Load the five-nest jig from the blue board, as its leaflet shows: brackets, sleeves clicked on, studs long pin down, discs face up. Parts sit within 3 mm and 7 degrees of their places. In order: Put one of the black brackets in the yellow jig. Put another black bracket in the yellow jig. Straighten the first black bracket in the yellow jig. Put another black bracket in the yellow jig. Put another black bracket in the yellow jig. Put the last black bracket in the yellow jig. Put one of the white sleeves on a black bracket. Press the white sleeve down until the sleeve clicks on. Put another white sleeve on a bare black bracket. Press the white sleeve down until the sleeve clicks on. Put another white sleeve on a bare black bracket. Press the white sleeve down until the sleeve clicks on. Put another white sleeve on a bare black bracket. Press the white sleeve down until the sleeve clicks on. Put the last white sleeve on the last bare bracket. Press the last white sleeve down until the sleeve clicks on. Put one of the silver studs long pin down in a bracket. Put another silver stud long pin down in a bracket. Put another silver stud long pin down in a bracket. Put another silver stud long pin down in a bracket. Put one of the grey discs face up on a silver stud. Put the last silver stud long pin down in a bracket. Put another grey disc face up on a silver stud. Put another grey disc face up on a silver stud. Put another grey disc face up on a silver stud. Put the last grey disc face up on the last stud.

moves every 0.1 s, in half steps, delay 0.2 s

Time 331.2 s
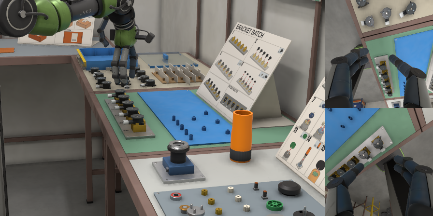C516 R479587621501600498471498404069t500457645i512543647m488542647e421534537 L461581728500600500600500493046t500532645i512469647m488468647e404538654

hold
hold
hold
hold
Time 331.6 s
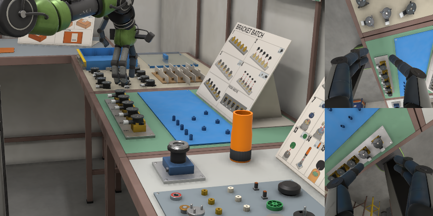C516 R479587621501600498472498404069t500457645i512543647m488542647e421534537 L461581728500600500600500493046t500532645i512469647m488468647e404538654

hold
hold
hold
hold
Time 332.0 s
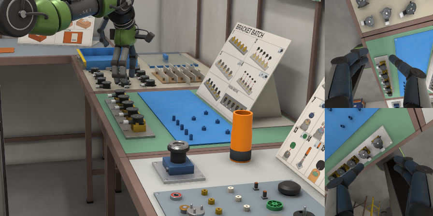C516 R479587621501600498472498404069t500457645i512543647m488542647e421534537 L461581728500600500600500493046t500532645i512469647m488468647e404538654

done
